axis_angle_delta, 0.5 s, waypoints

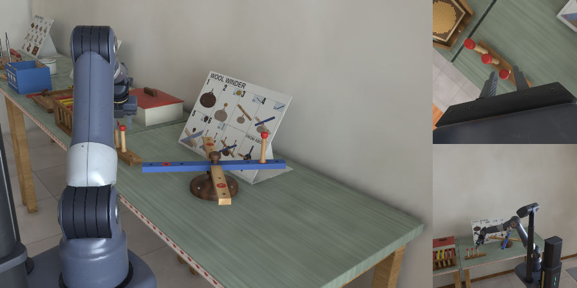R 474 439 116, 29 30 -91, 71 -71 -1, 36. Base. Camera -358 -704 625, 70 60 -38, 66 -75 3

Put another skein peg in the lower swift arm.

position: 0.1 0.1 -0.6; rotation: 0.81 -0.59 0.04 0.2
base: 0.0 0.0 0.0
